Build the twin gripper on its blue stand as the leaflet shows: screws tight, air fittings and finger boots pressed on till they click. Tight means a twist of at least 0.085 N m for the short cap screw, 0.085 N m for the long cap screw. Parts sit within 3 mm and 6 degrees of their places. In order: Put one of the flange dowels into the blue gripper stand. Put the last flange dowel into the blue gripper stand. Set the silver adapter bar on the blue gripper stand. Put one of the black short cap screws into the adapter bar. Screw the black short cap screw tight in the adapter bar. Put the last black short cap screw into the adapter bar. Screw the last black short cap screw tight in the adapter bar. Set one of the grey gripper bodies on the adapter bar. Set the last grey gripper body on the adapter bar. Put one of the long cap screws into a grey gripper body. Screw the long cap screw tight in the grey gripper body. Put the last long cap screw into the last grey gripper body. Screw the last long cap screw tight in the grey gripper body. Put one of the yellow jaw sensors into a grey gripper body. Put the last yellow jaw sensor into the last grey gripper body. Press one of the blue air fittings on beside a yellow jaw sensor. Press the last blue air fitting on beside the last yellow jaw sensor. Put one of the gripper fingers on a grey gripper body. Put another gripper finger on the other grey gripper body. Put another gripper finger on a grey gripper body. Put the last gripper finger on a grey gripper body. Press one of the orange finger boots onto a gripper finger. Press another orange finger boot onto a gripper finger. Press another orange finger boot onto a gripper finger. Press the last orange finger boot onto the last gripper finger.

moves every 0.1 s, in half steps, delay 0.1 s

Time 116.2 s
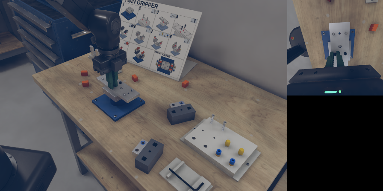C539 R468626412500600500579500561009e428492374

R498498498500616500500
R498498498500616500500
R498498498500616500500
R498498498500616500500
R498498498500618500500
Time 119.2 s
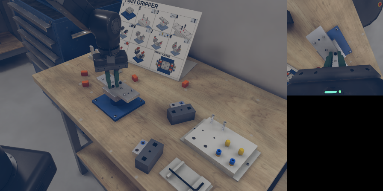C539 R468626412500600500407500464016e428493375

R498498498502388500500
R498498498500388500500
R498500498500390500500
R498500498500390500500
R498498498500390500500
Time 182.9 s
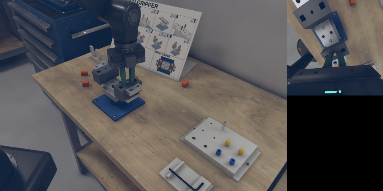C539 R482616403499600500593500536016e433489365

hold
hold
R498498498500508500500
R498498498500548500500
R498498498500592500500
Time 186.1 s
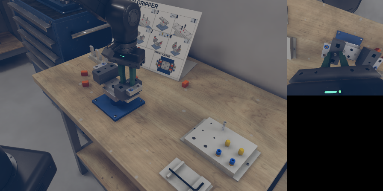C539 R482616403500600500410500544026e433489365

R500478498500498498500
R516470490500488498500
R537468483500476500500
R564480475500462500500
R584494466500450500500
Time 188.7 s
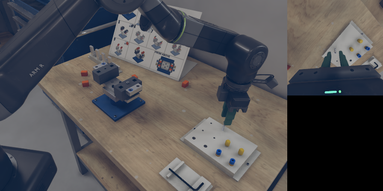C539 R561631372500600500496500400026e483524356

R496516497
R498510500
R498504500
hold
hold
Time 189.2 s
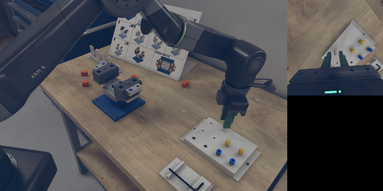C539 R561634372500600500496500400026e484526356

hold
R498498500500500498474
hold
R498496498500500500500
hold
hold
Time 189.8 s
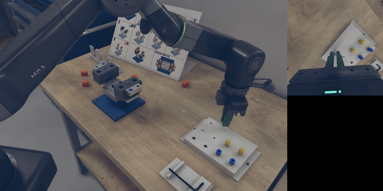C539 R561634372500600500496500400009e483526356

hold
R498490500
R498476500
R498462500
R496454497
R496456497
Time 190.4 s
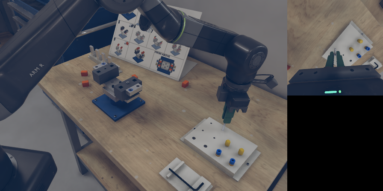C539 R561630372500600500496500400009e482524356

R498462500
R498476500
R498488500
hold
hold
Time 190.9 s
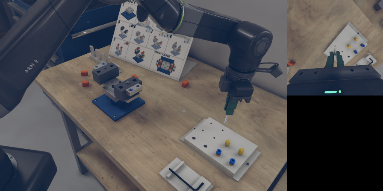C539 R561622372500600500496500400009e480520355

R490484503500490500500
R476468511500476500500
R452456523500456500500
R430456534500438500500
R417458541500424500500
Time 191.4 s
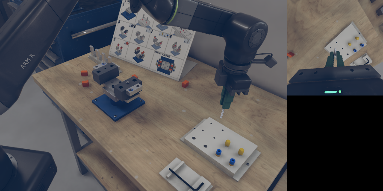C539 R555616375500600500515500401009e475514355

R415464544500414500500
R417470545500410500500
R419472541500408502500
R422476539500408502500
R424478538500408500500
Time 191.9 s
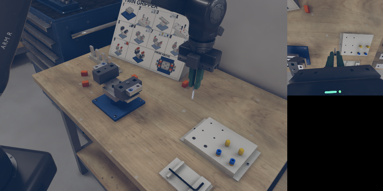C539 R533607387500600500582500443009e459500359

R426480538500408500500
R428480538500408500500
R428482536500408500500
R428484536500408502500
R428484536500408502500
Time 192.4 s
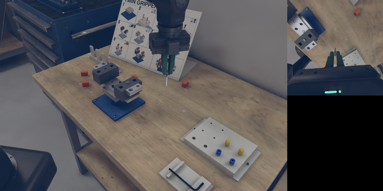C539 R513602398500600500596500529009e445492360

R428486536502408500500
R426486538502408500500
R424486540500408500500
R422490539500408500500
R417490541500408500500
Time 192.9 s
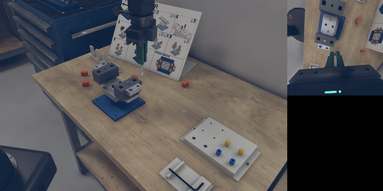C539 R493598409500600500537500593009e433487362

R413492544500410502500
R411496546500412502500
R413502546502420500500
R417508543502432500500
R439518530502450502500
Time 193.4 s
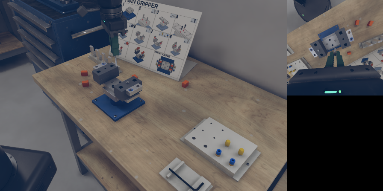C539 R469597422500600500455501589009e421485364

R463522517500468502500
R485516506500486500500
hold
hold
hold
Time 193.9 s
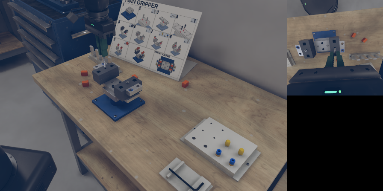C539 R460602427500600500432500574009e418486368

R498502498
R498508498
R498512498
R498514498
hold
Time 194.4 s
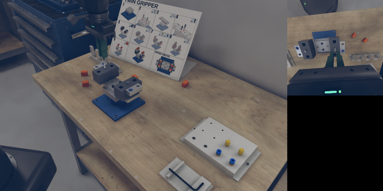C539 R460603427500600500433500574009e418486368

hold
hold
R500512498
R500524498
R498528500
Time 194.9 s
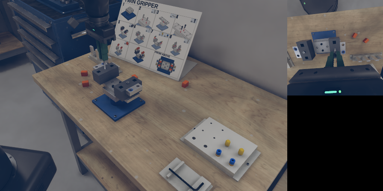C539 R460607427500600500433500574009e419487370

R498526498
R498526498
R498524498
R498518498
R498512498
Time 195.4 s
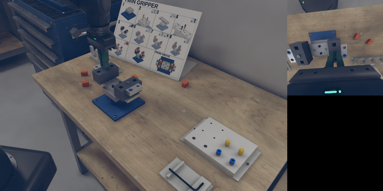C539 R460614427500600500433500574009e420490374

hold
hold
R498502500500548500500
R498502500500596500500
R498502500502612500500
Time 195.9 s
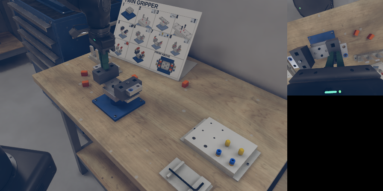C539 R460615427500600500453500588009e421490375

R498502498502612500500
R498502498500614500500
R498502498500614500500
R498502498500614500500
R498502498500614502500
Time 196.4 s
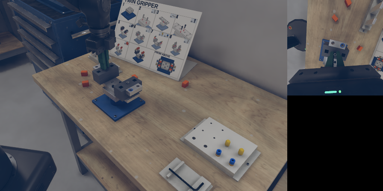C539 R460615427500600500556499583009e421490375

R498502498500614502500
R498502498500614500500
R498500498500614500500
R498500498500614500500
R498500498500614500500
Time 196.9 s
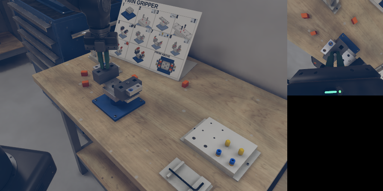C539 R460615427500600500599500489009e421490375

R498500498500612500500
R498500498500612500500
R498500498500612500500
R498500498500612500500
R498500498502612500500
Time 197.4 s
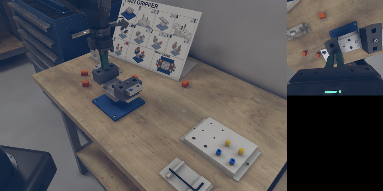C539 R460615427500600500536500407009e421490375

R498500498502614500500
R498500498500614500500
R498500498500612500500
R498500500500612500500
R498500500500612500500
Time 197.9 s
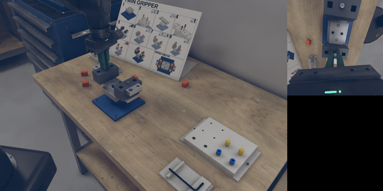C539 R460615427500600500434500425009e421490375

R498500500502612500500
R498500500502612500500
R498500500500604500500
R498500500500564500500
R498500500500522500500
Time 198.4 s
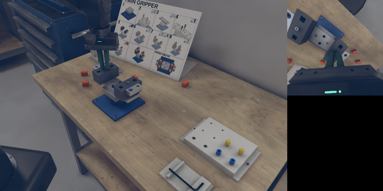C539 R460615427500600500401500515009e421490375

hold
hold
R498500500500500500515
R498500500500500500507
hold
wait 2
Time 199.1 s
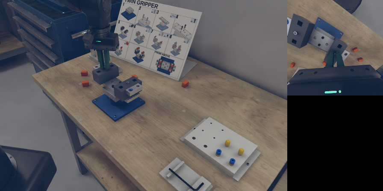C539 R460615427500600499402500520015e421491375

hold
R498498498502490500500
R499498496502450500500
R500498498500406500500
R500498500500388498500
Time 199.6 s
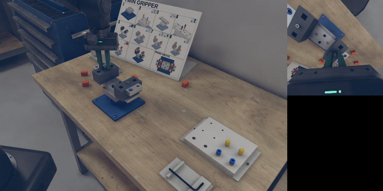C539 R460615427500600500400500493016e421490375

R498498498500384500500
R498498498500384500500
R500498498500384500500
R498500498500384500500
R498500498500384500500
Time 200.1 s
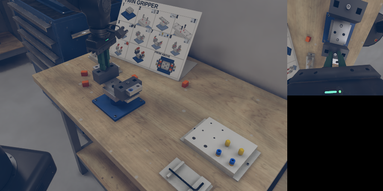C539 R460615427500600500463500407016e421490375

R498498498500384500500
R498498500500384500500
R500498500500384500500
R500498498500384500500
R498498498500384500500
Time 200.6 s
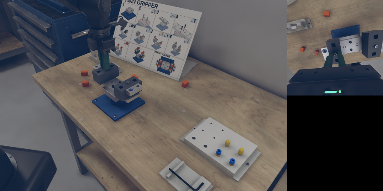C539 R460615427500600500567500426016e421490375

R498498498500384500500
R498500498500384500500
R498500498500384500500
R498498498500384500500
R498498500500382500500
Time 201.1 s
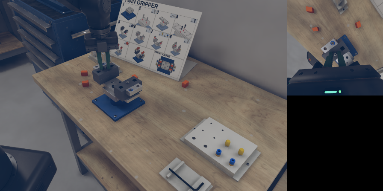C539 R460615427500600500596500528016e421490375

R500498500500382500500
R500498498500384500500
R498498498500384500500
R498498498502384500500
R498498498502384500500
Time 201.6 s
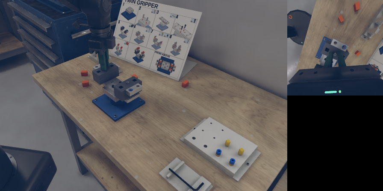C539 R460615427500600500515500599016e421491375

R498498498500384498500
R498500498500384498500
R498500498500392500500
R500498498500434500500
R500498500500478500500
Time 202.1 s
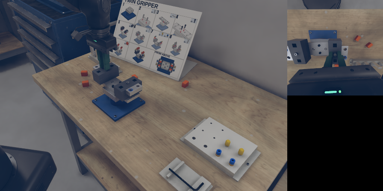C539 R460615427500600500423500563016e421490375

hold
hold
R498498498500502500484
hold
hold
hold
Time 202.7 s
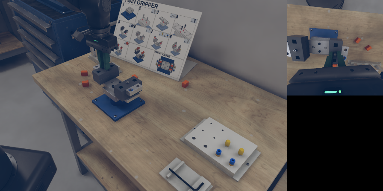C539 R460615427500600500420500560009e421490375

R498498498502508500500
R498498498502548500500
R498498498500594500500
R498498498500612500500
R498498498500616500500
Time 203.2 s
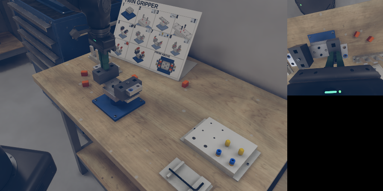C539 R460615427500600500448500586009e421490375

R498498498500616500500
R498498498500616500500
R498498498500616500500
R498498498500616500500
R498498498500616500500
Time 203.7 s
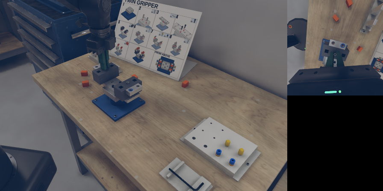C539 R460615427500600500554500584009e421490375

R498498498500616500500
R498498498500616500500
R498498498500616500500
R498498498500616500500
R498498498500616500500
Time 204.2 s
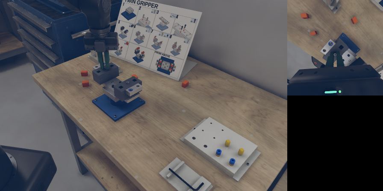C539 R460615427500600500599500488009e421490375

R498498498500616500500
R498498498500616500500
R498498498500616500500
R498498498500616500500
R498498498500616500500
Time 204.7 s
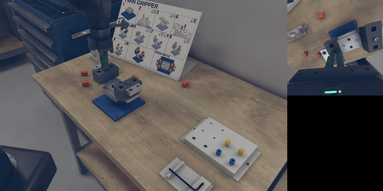C539 R460615427500600500532500405009e421490375

R498498498500616500500
R498498498500616500500
R498498498500616500500
R498498498500616500500
R498498498500616500500
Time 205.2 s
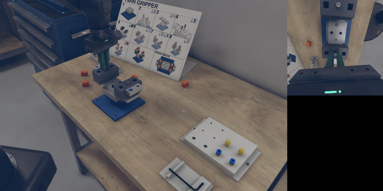C539 R460615427500600500429500430009e421490375

R498498498500616500500
R498498498500608500500
R498498498500568500500
hold
hold
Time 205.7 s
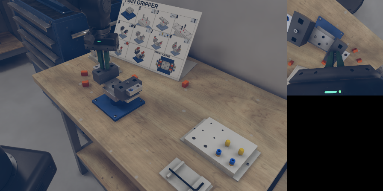C539 R460615427500600500402500518009e421490375

R498498498500500500500
hold
R498498498500500500514
R498498498500500500507
hold
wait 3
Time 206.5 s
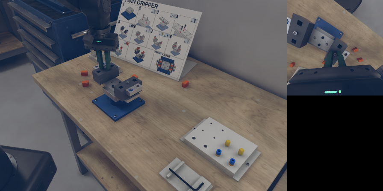C539 R460615427500600500402500519016e421490375

R498500500500492500500
R498500500500450500500
R500498500500406500500
R500498498500388500500
R498498498500384500500
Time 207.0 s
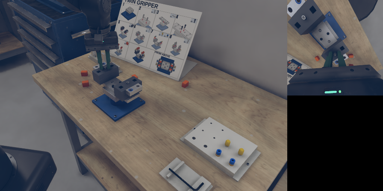C539 R460615427500600500404500471016e421491375

R498498498500384500500
R498498498500384500500
R498498498500384500500
R498498498500384500500
R500500498500384500500
